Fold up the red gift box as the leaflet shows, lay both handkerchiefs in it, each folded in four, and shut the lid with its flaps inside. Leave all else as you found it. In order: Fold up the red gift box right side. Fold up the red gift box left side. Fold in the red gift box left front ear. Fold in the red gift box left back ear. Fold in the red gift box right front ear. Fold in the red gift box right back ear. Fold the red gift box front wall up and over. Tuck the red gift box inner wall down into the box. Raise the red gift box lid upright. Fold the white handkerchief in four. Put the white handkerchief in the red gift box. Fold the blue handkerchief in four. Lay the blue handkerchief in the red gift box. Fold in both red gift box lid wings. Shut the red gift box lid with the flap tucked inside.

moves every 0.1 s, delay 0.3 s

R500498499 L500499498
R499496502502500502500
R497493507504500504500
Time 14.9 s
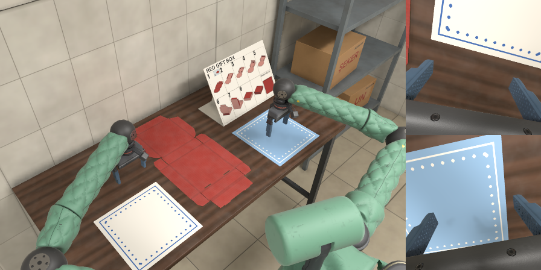C543 R583777560500600500429500430110e696751511 L432773489500600500429500430110e398733368

R496491512507500506500 L500498499
R495489516508500508500
R495488518509500509500
R494486520510500510500
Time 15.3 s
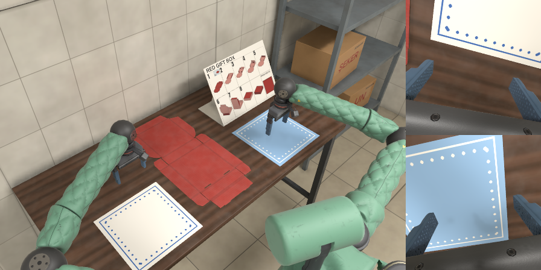C543 R582776562496600503429500430110e697751511 L432773489500600500429500430110e398733368

R493485522511500510500
R493485523512500511500
R492485523512500511500
R493484523512500512500
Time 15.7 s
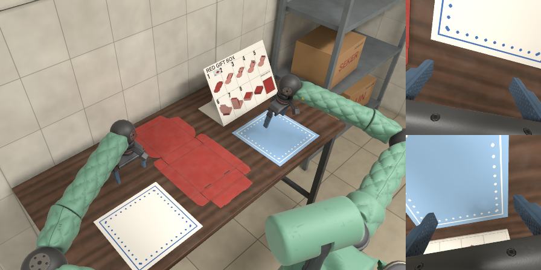C543 R580771570483597516429500430110e699751509 L432773489500600500429500430110e398733368

R493484522511500511500
R494484522511500511500
R493484520511500510500
R494486519510500510500
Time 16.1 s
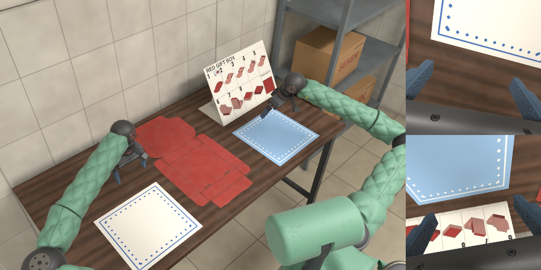C543 R577766580468589532429500430110e701752507 L432773489500600500429500430110e398733368

R495487516509500509500
R496489514508500507500
R497491508505500505500
hold
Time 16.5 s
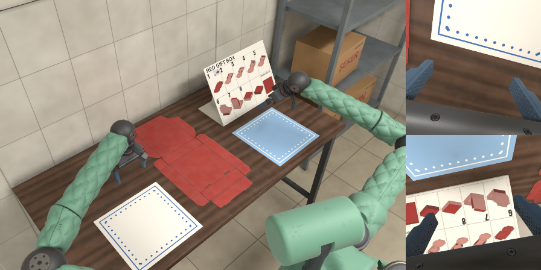C543 R574760589456579544429500429110e703752505 L432773489500600500429500430110e398733368

hold
hold
hold
hold
